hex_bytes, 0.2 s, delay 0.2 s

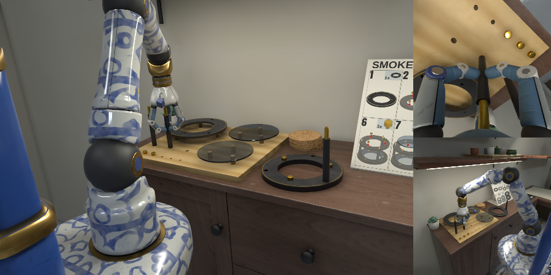R -157 353 1121, -1 100 0, -87 -1 50, 10, tips 0 -12 132, 12 7 132, -12 7 132. Base. Camera 431, -3 33 94, 100 9 0

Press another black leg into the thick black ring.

7E47646AD800800800D88800800800800800800800800800800800800
